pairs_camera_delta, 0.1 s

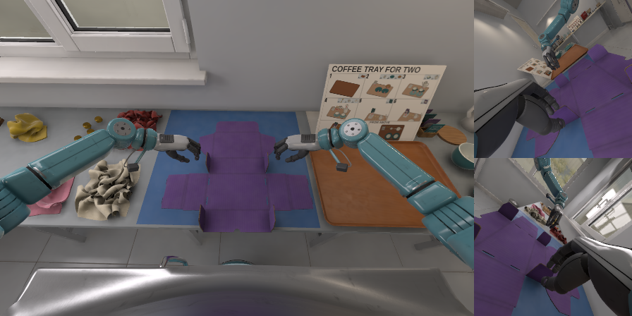R 162 -1 657, -30 46 83, -92 -36 -13, 19, tips 16 30 124, 21 64 125, 4 64 125. L -159 0 658, 29 47 83, -92 36 12, 20, tips 15 -30 125, 22 -64 125, 4 -64 125. Base. Head 0 56. Camera 1427, 0 -56 -83

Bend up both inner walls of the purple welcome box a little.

R: position x=+44 y=+30 z=-13 rotation rx=-0.3 ry=-0.2 rz=-0.1 grip=+1 thumb thumb_x=+0 thumb_y=+0 thumb_z=+0 index index_x=+0 index_y=+0 index_z=+0 middle middle_x=+0 middle_y=+0 middle_z=+0 | L: position x=-44 y=+30 z=-13 rotation rx=-0.3 ry=+0.2 rz=+0.1 grip=-1 thumb thumb_x=+0 thumb_y=-1 thumb_z=+0 middle middle_x=+0 middle_y=+0 middle_z=+0
